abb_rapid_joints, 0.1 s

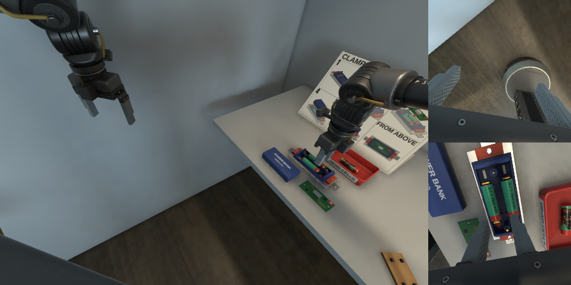R joints 102 15 -122 69 -66 21 -82, 634 -204 75, 0 0 -100, 74 -68 0, 31. L joints -31 138 26 111 -60 31 144, 464 418 246, 0 0 -100, 0 -100 0, 110. Torso joints 737. Camera 128 24 584, 67 20 -72, 28 -96 0
T_ROB_R: MoveAbsJ [101.7,14.6,-121.9,68.9,-66.4,20.6,-81.8], vmax, fine, tool0;
T_ROB_R: g_MoveTo 31.1;
T_ROB_L: MoveAbsJ [-30.9,137.7,25.7,111.4,-59.9,30.9,143.6], vmax, fine, tool0;
T_ROB_L: g_MoveTo 110.0;
Set_torso [736.9];

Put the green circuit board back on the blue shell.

T_ROB_R: MoveAbsJ [102.8,21.1,-117.8,86.6,-67.5,13.3,-72.2], vmax, fine, tool0;
T_ROB_R: g_MoveTo 31.0;
T_ROB_L: MoveAbsJ [-30.9,137.7,25.7,111.4,-59.9,30.9,143.5], vmax, fine, tool0;
